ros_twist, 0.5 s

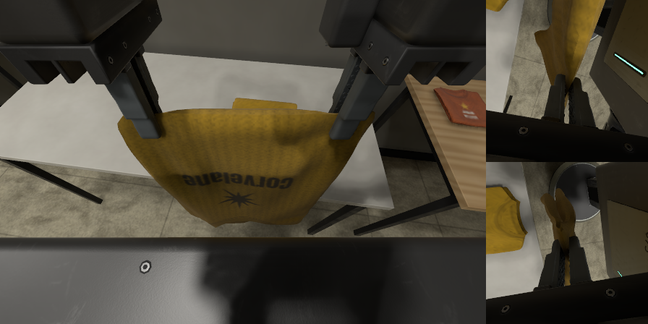R 251 -104 481, -14 0 -99, -99 0 14, 8. L 253 97 481, -14 0 -99, -99 0 14, 7. Base. Head 0 60. Camera 117 -1 632, 50 0 -87, 0 -100 0

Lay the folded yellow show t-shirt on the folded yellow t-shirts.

right_twist: {linear: {x: 0.000, y: 0.001, z: 0.000}, angular: {x: 0.00, y: 0.00, z: 0.00}}
right_gripper: {position: 0.004}
left_twist: {linear: {x: 0.000, y: 0.000, z: 0.000}, angular: {x: 0.00, y: 0.00, z: 0.00}}
left_gripper: {position: 0.004}
cmd_vel: {linear: {x: -0.041, y: 0.002}, angular: {z: -0.245}}
head: {pan: 0.00, tilt: 0.00}
